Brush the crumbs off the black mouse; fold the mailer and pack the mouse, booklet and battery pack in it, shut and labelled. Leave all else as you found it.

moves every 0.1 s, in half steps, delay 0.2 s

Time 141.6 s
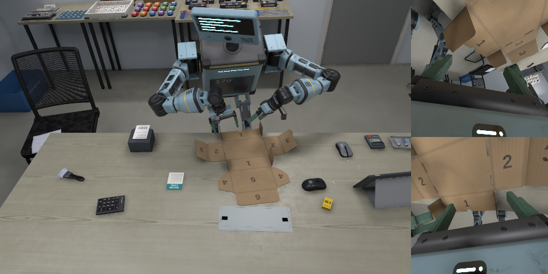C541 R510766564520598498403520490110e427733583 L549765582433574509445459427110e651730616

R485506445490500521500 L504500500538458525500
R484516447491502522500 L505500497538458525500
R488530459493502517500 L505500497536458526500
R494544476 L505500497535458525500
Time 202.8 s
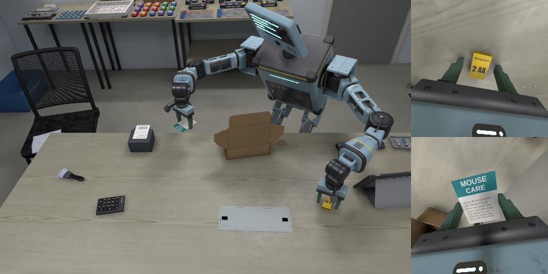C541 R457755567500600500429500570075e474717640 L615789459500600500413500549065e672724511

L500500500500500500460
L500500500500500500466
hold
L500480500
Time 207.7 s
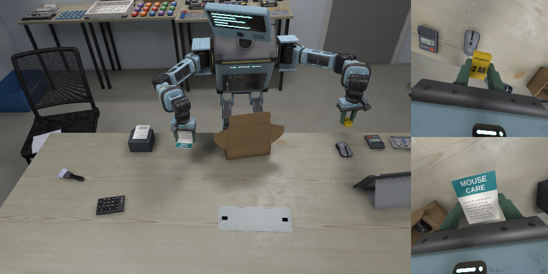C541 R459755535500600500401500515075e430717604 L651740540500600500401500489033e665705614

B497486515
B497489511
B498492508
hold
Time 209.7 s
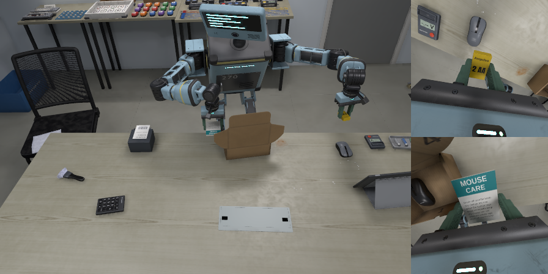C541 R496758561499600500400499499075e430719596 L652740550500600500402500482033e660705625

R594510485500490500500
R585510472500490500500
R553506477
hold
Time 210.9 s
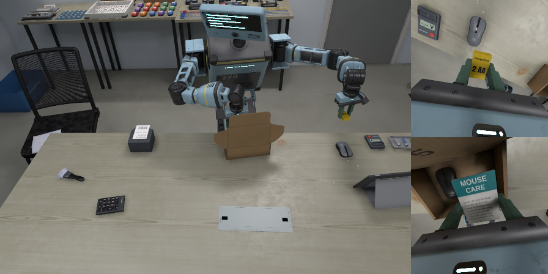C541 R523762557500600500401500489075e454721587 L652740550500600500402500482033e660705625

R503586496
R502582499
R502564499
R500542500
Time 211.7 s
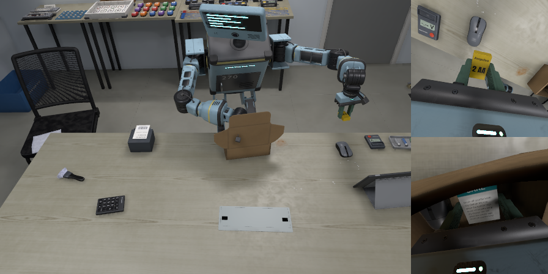C541 R525790552500600500401500489075e458734589 L652740550500600500402500482033e660705625

hold
R500502500500500500510
hold
hold
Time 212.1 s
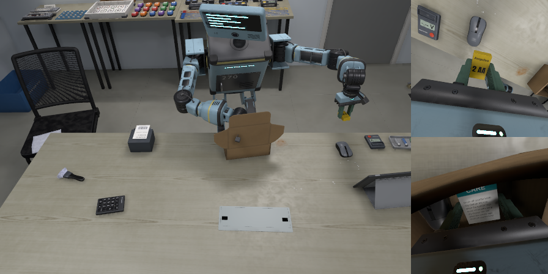C541 R525790552500600500401500490075e458734589 L652740550500600500402500482033e660705625

hold
R500496500
R498468501
R500434500
R500416500
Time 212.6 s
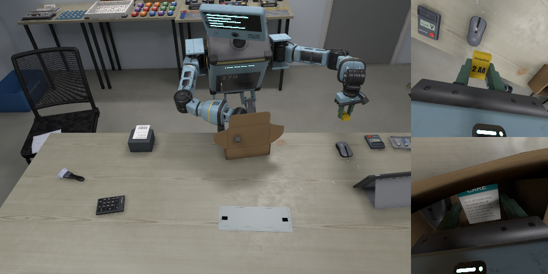C541 R525790552500600500401500490085e458734589 L652740550500600500402500482033e660705625

R500418500
R500420500
R500424500
R500452500
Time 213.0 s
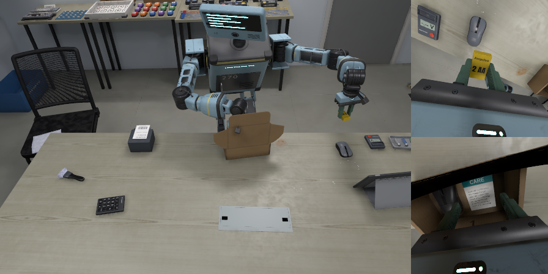C541 R525774552500600500401500490085e457726587 L652740550500600500402500482033e660705625

R500484500
hold
hold
R479498502 L454506503
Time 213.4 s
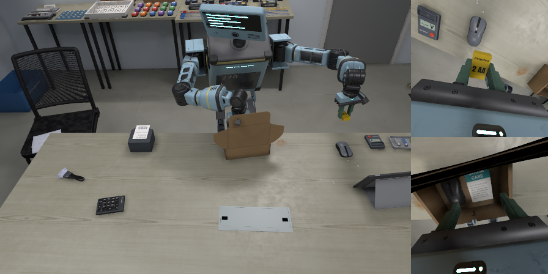C541 R525763552500600500401500490085e458721587 L652740550500600500402500482033e660705625

R454494503 L409514506
R444494504 L388516506500502500500
R445494503 L391516507
R448494504 L391518507501502502500e481498476
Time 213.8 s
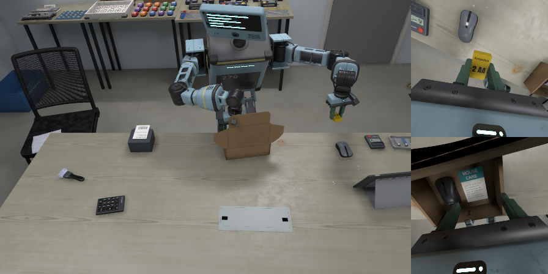C541 R519763553500600500401500490085e453721588 L639742551500600500402500482033e660706624

R448492504 L391518507
R446492505 L388516506500502500500
R446494505 L391518507
R446494505 L391516507498502501500
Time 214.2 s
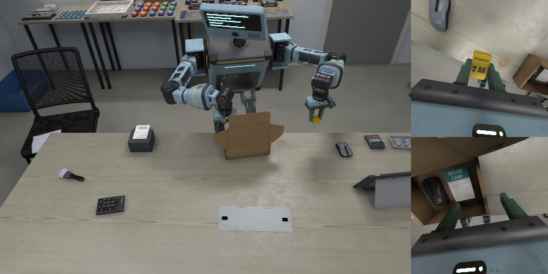C541 R508761554500600500401500490085e443720591 L616746553500600500401500483033e656706619

R448494504 L391516507
R448494504 L391516507501502502500
R448492504 L391516507501502502500e443498460
R446492505 L391516507
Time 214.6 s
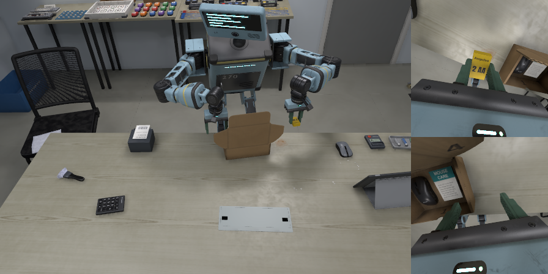C541 R497760555500600500401500490085e434720595 L593749555500600500401500484033e647708611

R446492505e462488522 L391516507500502500500
R448494504 L391516507
R447494502 L393516506498502501500
R448492504 L391518507
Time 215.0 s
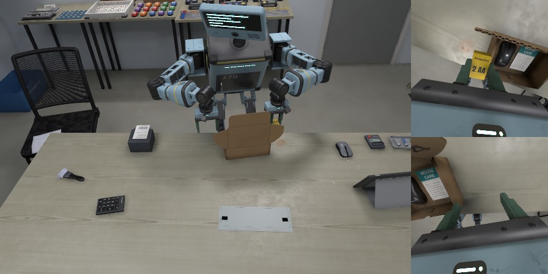C541 R485758557500600500401500490085e425719600 L569753557501600500401501486033e633708603

R446492505 L391518507501502502500
R446494505 L391516507
R446494505 L391516507500502500500
R448494504 L391516507
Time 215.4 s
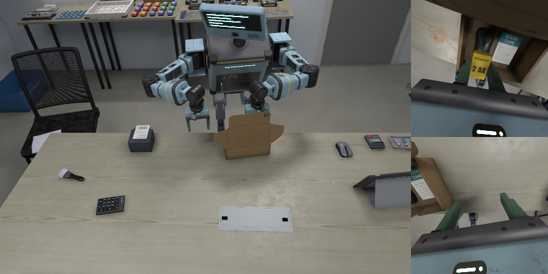C541 R474757558501600500401501490085e417718605 L546757559500600501401500487033e616710596

R451494505 L400516507498502501500
R470496502 L437510505
hold
hold
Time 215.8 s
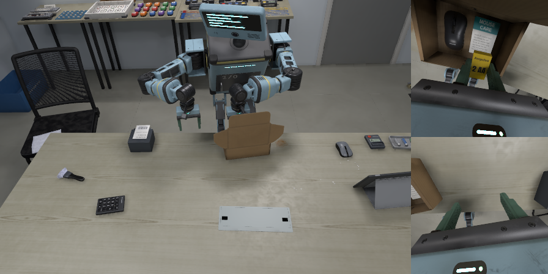C541 R463755559501600500401501490085e411718611 L524760561500600500401500488033e595711594

hold
R498500501 L504534473
L507572452
L505596461500502500500
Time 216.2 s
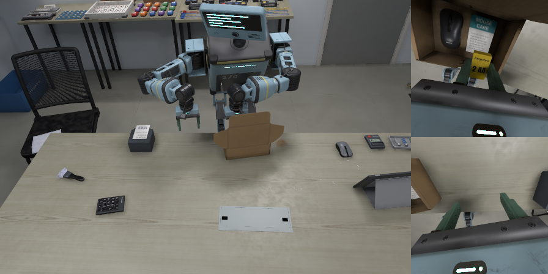C541 R463755559501600500401500490085e410718612 L523761560500600500401500488033e593712594

L502600486
L500584500
L501558502500500500500
L500530500
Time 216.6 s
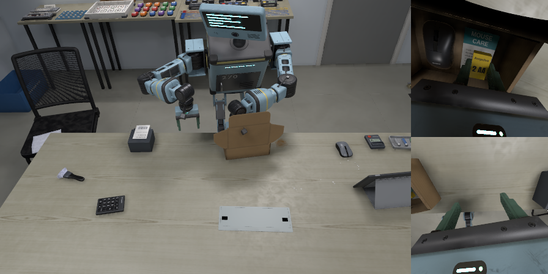C541 R463755559500600500401500490085e410718612 L524781554500600500401500489033e590721594

L500510500
hold
hold
L500502500500500500517
hold
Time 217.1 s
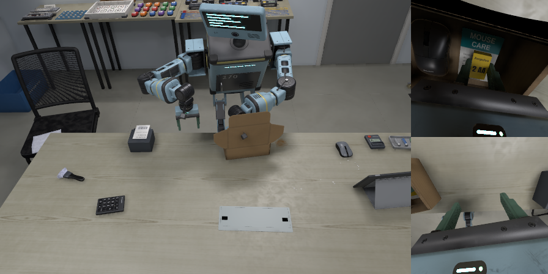C541 R463755559500600500401500490085e410718612 L524786554500600500401500489033e590725595

hold
hold
L500474500
L500430500
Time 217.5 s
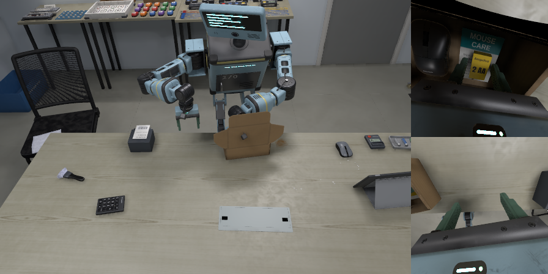C541 R463755559501600500401500490085e410718612 L524786554500600500401500489050e590725595

L499398498
L499388498
L500414500
L500458500
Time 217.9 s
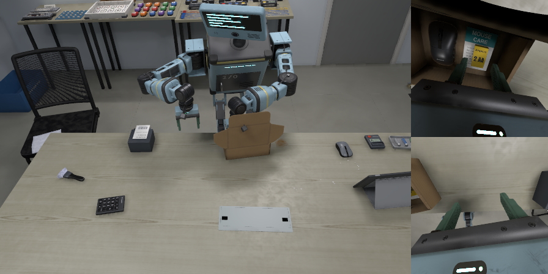C541 R463755559501600500401500490085e410718612 L524771554500600500401500489050e590719594

hold
hold
hold
hold
hold
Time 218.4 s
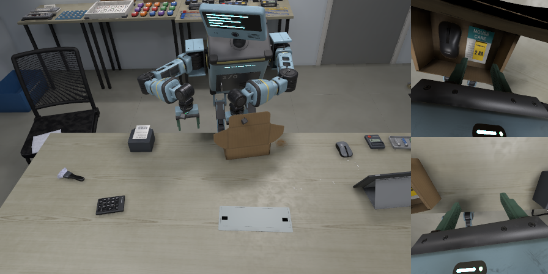C541 R463755559501600500401500490085e410718612 L524762554500600500401500489050e590713594

L500502500
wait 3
R511492469502518499460 L515488542501482502484e539488498
R520482438505536497460 L527474583503462505500
R527478425507544496460 L536468601504454507500
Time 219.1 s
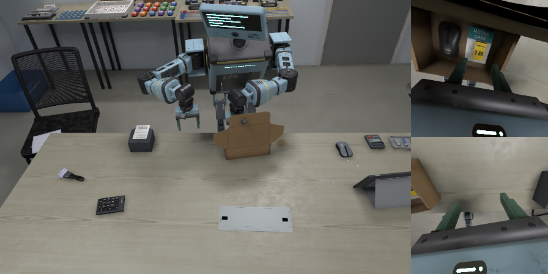C541 R463755559501600500401500490085e410718612 L524763554500600500401500489050e590713594

R526476428504544495470 L537468598506454508500
R528478432504546495500e559476458 L542464586506450508500
R531476439504546495500e559474463 L550460566508446507500
R535476450506546495500e556482469 L556458539508442507500
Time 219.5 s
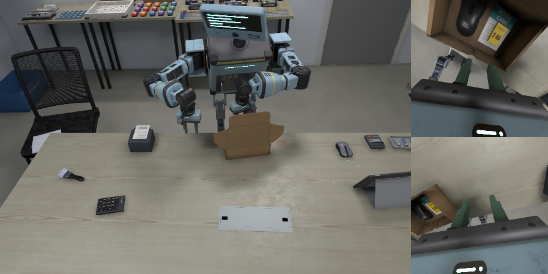C541 R467751545504600504402503519035e421716602 L531757573495600502408497460034e607710595

R537480463506546495500 L560460512509438509500
R538480469504548495500 L562462493509436509500
R540478473505548497500 L563462479506438508500
R542476476506546495500 L563462461505444506500
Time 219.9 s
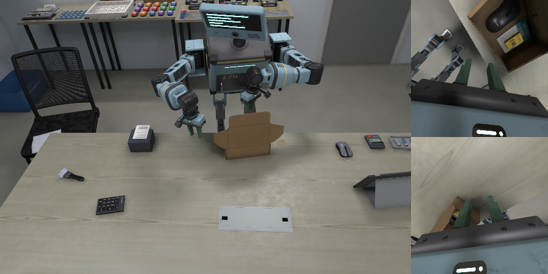C541 R474746534510599506414505552034e433712595 L542748581488599503433495426034e623707599

R543478482506546495500 L562464441505452506500
R546478490504546495500 L557470423505458506500
R551478498504546495500 L551476411505462504500
R554476508506546495500 L548478405504466503500
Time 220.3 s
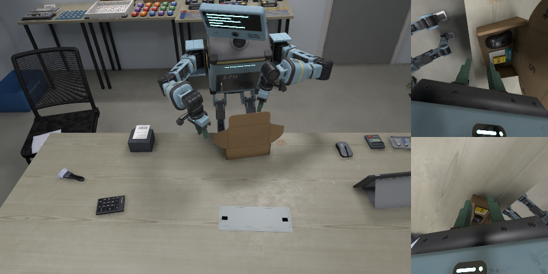C541 R483741529516599507438505578034e442709591 L556740573482598502470496405034e634705604

R557476518506546495500 L548478405502468504500e484482495
R557478523506548495500 L548478405502466504500
R555480523507544496500 L546478411502468504500
R534486514504528498500 L528486445501480502500
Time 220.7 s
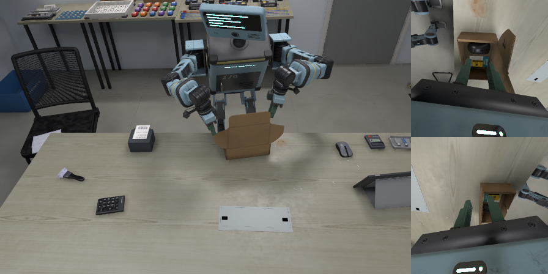C541 R494736530521598504468503595034e446707590 L566735553478598500496499400034e634703604

L510498479
L499502498
hold
R500500500
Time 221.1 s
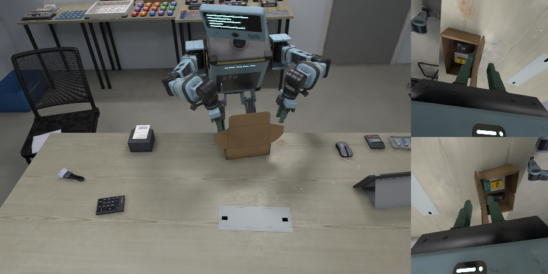C541 R502733533524597502489500599034e447707590 L572732541476597497512500401034e630701602

L500500500
R496514497506502499500 L501514497505498502500
R492540493517508502500 L502540490517494502500
R491562491518508504500 L502562490519494502500
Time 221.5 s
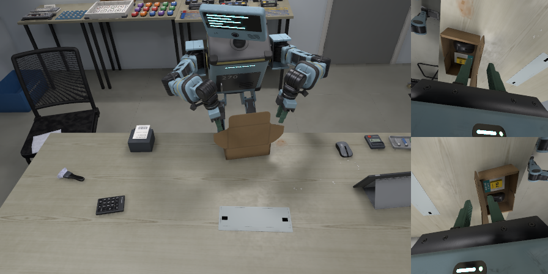C541 R502733533524597503489500599034e447707590 L572732541476597497512500401034e630701602

R494568497510504502500 L499568498512496501500
R497552504 L500552504
R500522504 L500522504
hold
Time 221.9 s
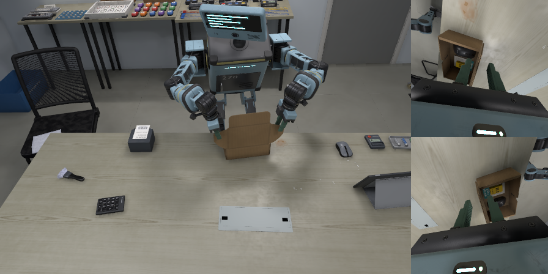C541 R500746532523597511493490599034e449712589 L572745540475597507515511402034e627707600

R500500500
hold
R500500500500500500466 L500500500500500500466
hold
hold
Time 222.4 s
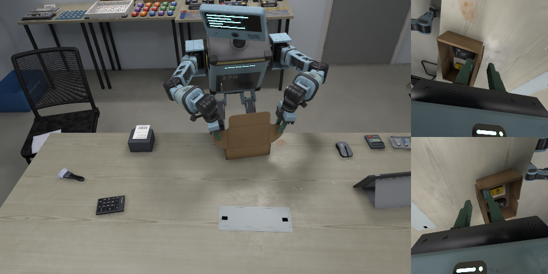C541 R500748532523597511493490599034e448714589 L572746540475597507515511402034e628708600

hold
hold
hold
R500498504498514501500 L498500505499486498500
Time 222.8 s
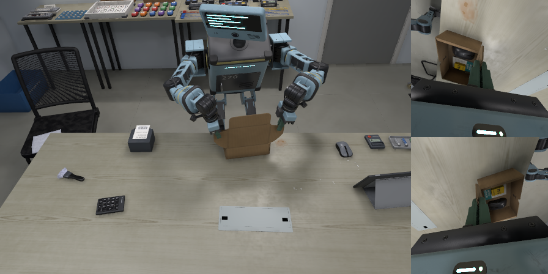C541 R500748532523597511493490599002e448714589 L572746540475597507515511402002e628709600

R500498513499540503500 L496498513500460496500
R502496521498558505500 L492498520500442496500
R505496522499564507500 L489496522502436495500
R507498521499566507500 L486496521502434495500e514480509
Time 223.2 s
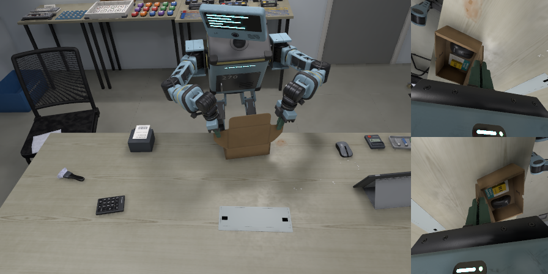C541 R500747534523597506512491599002e445714590 L572746542476597501534509406002e630708601

R508498520499566507500 L484496517503434494500
R513498520499566507500 L481496516502436495500
R515498517499566507500 L481498515501436493500
R517498516499564507500 L479498511501436493500
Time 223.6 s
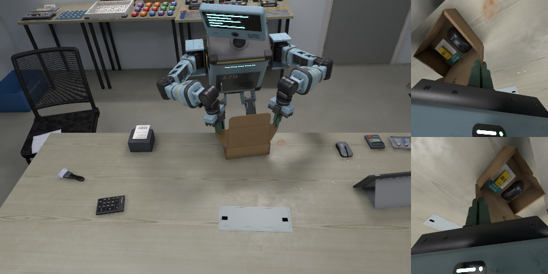C541 R502747538519598495557493582002e439714592 L569745546482598492573508433002e634705604

R519498515501564506500 L478498509502434495500
R520498512501564506500 L476498506502434495500
R521500510499566507500e527484491 L477498503502436495500
R522500507499564507500e531482491 L478498500501436493500e460480487
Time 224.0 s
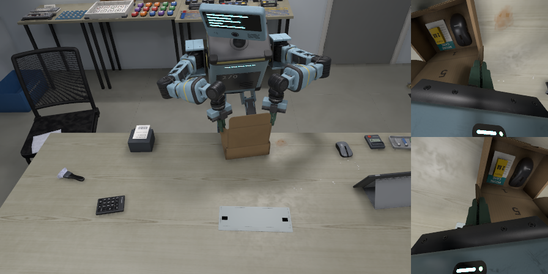C541 R506746541510599488589496546002e440713592 L565745549493599486597504475002e631702603

R522498504499564507500 L477498498501434493500e456476489
R514504511488550502500 L480502506490450494500
R505514527467524497500 L488514524468476494500
R495516539453504495500 L494516541453496495500
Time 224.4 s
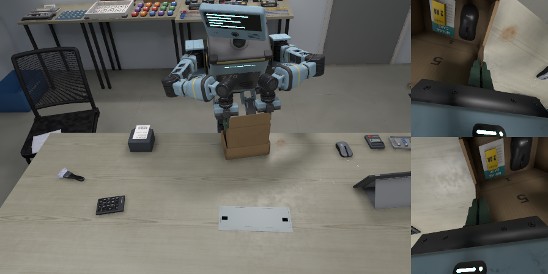C541 R511746543499599484600501501002e446709590 L560745549504599485598499521002e623698600

R492520542450498494500 L495520547450504494500
R493526539450498494500 L495526543449504493500
R493534535448496495500 L496532536449504493500
R494536532449496497500 L497536533449504493500e487508493
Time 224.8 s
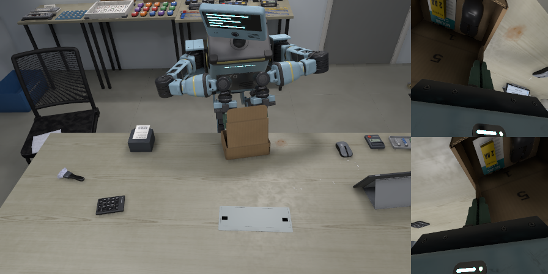C541 R510750551502588452600496497002e436712593 L559749557509588453597503524002e628695603

R494538528449496497500 L496538531451504492500e474518484
R495538525451498496500 L496538527452504493500e462528479
R498532517460498496500e501528502 L496532518461502495500e465530480
R500518509474498498500e509494495 L498520510476502497500e475520486
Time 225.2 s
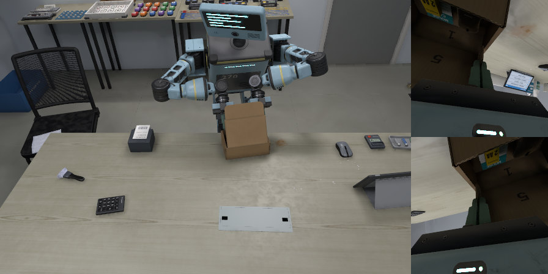C541 R509759557506563422600494503002e429720597 L559757563512563423598505520002e626697602

R505512504486498498500e517466489 L498512505486502498500
R516514510490496498500e544424477 L497510504488502499500
R514516509488496499500e576380472 L497512504488502499500
R503514505489498501500e595362480 L495510503487502497500
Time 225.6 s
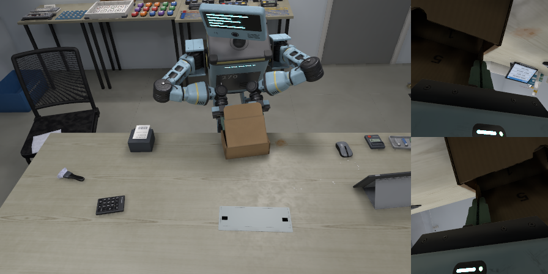C541 R509763559507547412600493504002e430721596 L559762565513548413598506518002e620702599

R503516505489496501500e616372490 L493510504487504497500e475506495
R497516504490498503500e635386500 L495510503487504497500e474500493
R494508501493498504500e603424508 L495506503492504497500e478492493
R495504498497498504500e541472506 L496502500498504496500
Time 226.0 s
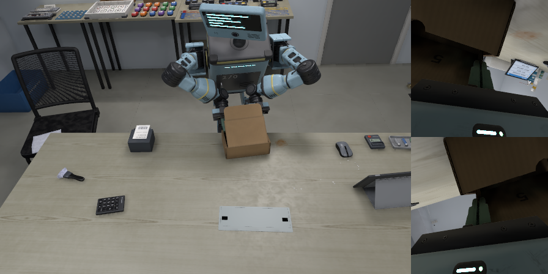C541 R509765560508538408600492506002e449695592 L559764566514538409598507518002e616705597

R495488491514500506500e464478514 L498486492515504499500e517464511
R496468484539500511500e408456536 L501466484541504501500e552434527
R498454479556498512500e393448551 L503450480555504503500e574436538
R501456475556496512500e413466545 L507452478554504504500e568460537
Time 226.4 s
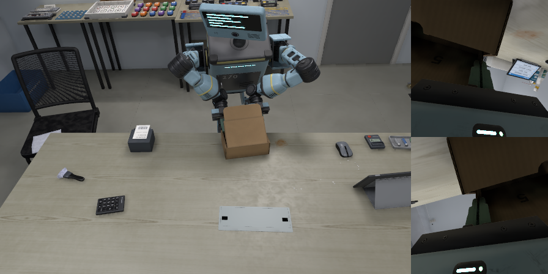C541 R508764559507544410600496506002e458684593 L559763565512544411599504516002e614702597

R501460472550496510500e441486530 L507458474549506504500
R502474481532498506500e469498514 L504472482531504504500
L501486493
R500500500500500500500
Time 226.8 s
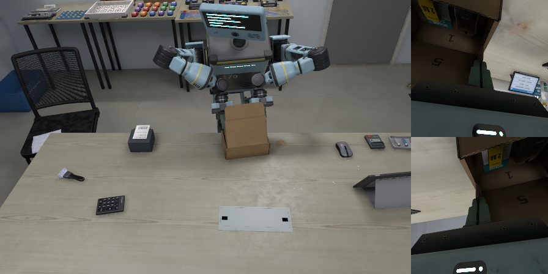C541 R508755555506575434600499508002e440676603 L559754561508575435599500513002e628691604

R500500500
R502500499501500502524 L500498500498500501516
hold
hold
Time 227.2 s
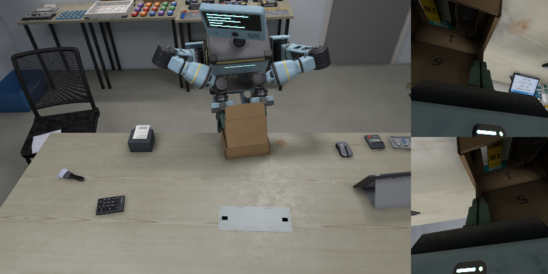C541 R508754555507576435600499509002e438677603 L559753561508577436599500513002e629690605

hold
R497498504497500499500 L500500504
R492478520491492500500e470506511 L502482521495504498500
R486454539483482502500e441518521 L507462539489506497500
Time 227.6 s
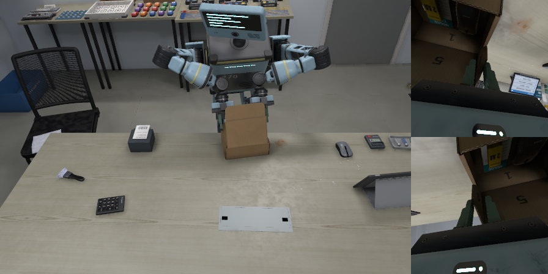C541 R508754555506576436600499509026e439676603 L559753561508576436599501513018e629690605

R482452534479466504500e414542529 L527464535497504506500
R481464516480450506500e393568537 L551480521510502520500
R483474502481444507500e395580545 L568494505519502528500
R482476500481442507500e401576558 L570498500522502529500
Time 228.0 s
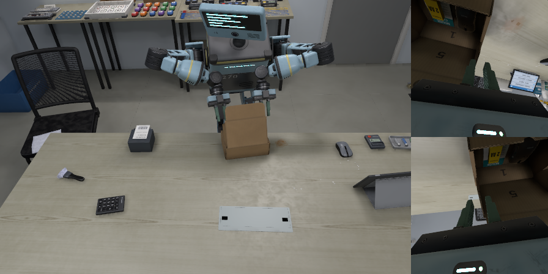C541 R505746561517568429596504527026e427681607 L563747567504575434599504510018e634687609

R483474502481442507500e419562562 L564502489524504528500
R485474501481442507500e437540562 L554510474526506529500
R490474498483444506500 L540520459524508528500
R495474498486450507500 L522522451521508523500
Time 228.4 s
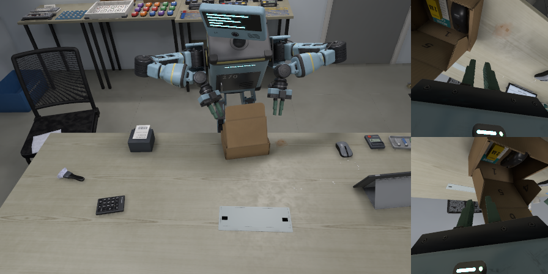C541 R502741562543561434576515563026e407696619 L578747566485584447597524510018e655693623

R498472496486454507500 L510524450518510518500
R503472496485454506500 L505524453517510516500
R504472495485456506500e496508505 L504524455517508516500
R506470495487458505500e497522495 L504522455517508516500
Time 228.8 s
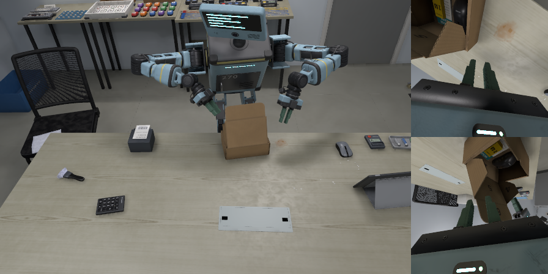C541 R501735561563557447548526584026e400698628 L582751556468587463592538509018e660701626

R507470496487456505500e502530486 L505522453517508516500
R510470497485452506500e507530478 L506524450515508517500
R509466495483448506500e516522469 L507526444518510518500
R510464497485448506500 L508526446521510519500
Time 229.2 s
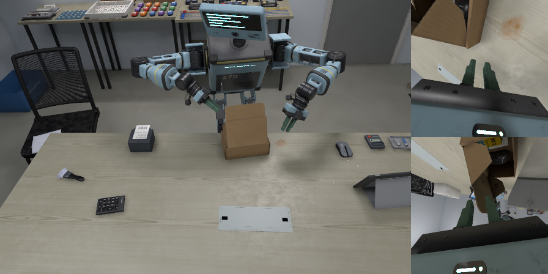C541 R502728560575555463519537591026e400702628 L582756545455586476587548509018e656706620

R506476499490466503500 L503514467511506512500
L502508490
hold
hold
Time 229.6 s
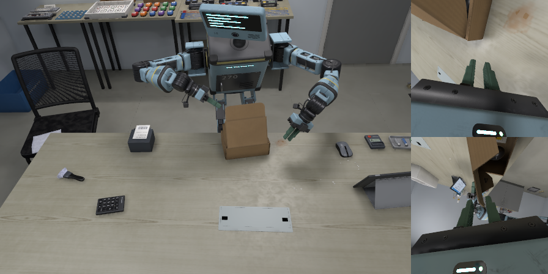C541 R503723559581555481490545589026e403705621 L583760537445583489582556509018e649713612

R499500498
hold
hold
R497500499
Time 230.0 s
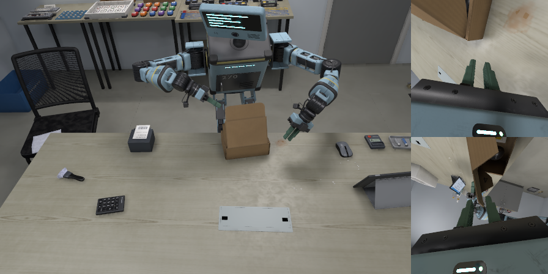C541 R503722559581555481491545589026e403705621 L583760537445583488582556509018e649713612

R499502498
hold
hold
R502502499 L495502498
R519512493503500501500 L470520495502500504500
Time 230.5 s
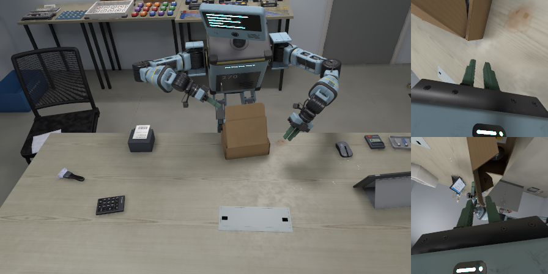C541 R503723559581555481491545589026e403705621 L583760537445583488582556509018e649713612

R536522483 L442542492503502505500
R542526481503500501500 L427554488504504507500
R536524486 L427552488504502507500
R534522492 L427550493504502507500
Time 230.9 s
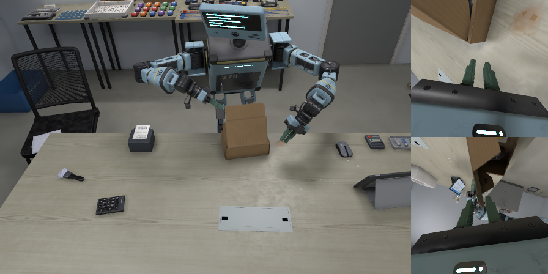C541 R507725557581555481490544589026e406705618 L577764536443582489581557509018e645716610

R533522494 L431550497503502505500
R533522494 L444548504
R531520495 L457542513
R519512497 L477524512498500501500
